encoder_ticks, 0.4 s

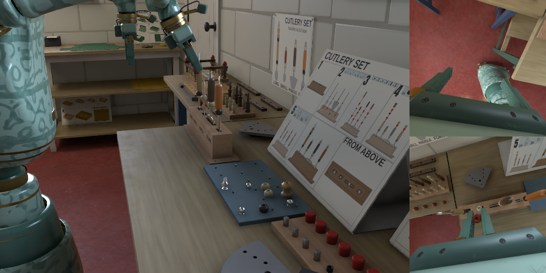R joints 112 13 -104 96 101 -89 -68, 549 -13 210, 45 0 -89, 0 -100 1, 16. L joints 134 69 -128 127 -111 96 -156, 387 317 190, 0 0 -100, 0 -100 0, 110. Torso joints 302. Base. Camera 295 -1134 402, 22 92 -33, 97 -24 -1
3328,2200,864,3141,3202,1031,1279,16,3577,2836,597,3488,780,3140,269,110,302,0,0,2048

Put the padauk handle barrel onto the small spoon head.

3319,2197,864,3121,3191,1036,1264,0,3577,2835,597,3488,780,3140,269,110,302,0,0,2048
